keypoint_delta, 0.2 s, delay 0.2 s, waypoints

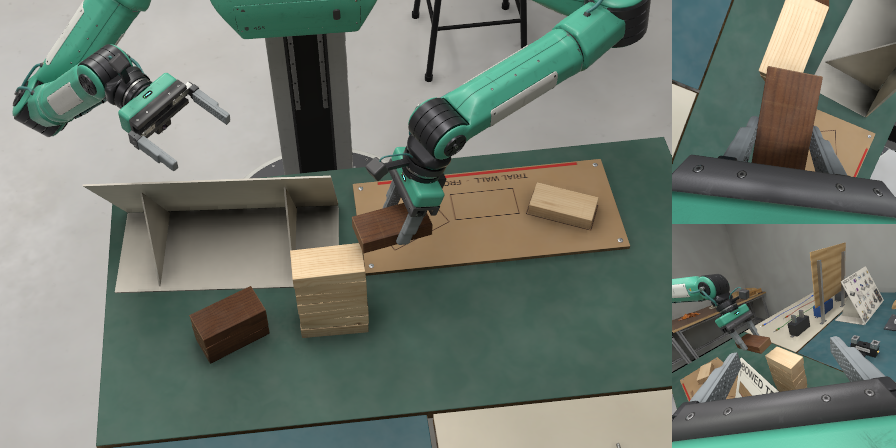R -282 1146 1076, 76 15 -63, -64 4 -77, 110. L 33 1283 1002, -31 95 -10, -30 1 95, 59. Base. Camera 1516, -4 79 61, 100 5 0

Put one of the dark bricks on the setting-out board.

R499500500500501499500501500 L543521529504500487500500510 B500500500
